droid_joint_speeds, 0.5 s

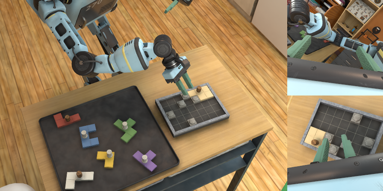R joints 94 13 -54 79 -146 82 38, 701 -65 920, 60 11 -79, 19 -98 0, 31. L joints 67 31 -18 135 -91 58 13, 404 46 1125, 18 -98 -7, -91 -19 36, 110. Torso joints 380. Base. Camera 1185 -785 1984, -43 43 -79, 70 72 0

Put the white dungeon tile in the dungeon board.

[-0.16, 0.48, 0.15, 0.35, 0.00, 0.09, 0.16, 0.69, 0.00, 0.00, 0.00, 0.00, 0.00, 0.00, 0.00, 0.00, 0.000, 0.000, 0.000, 0.000]
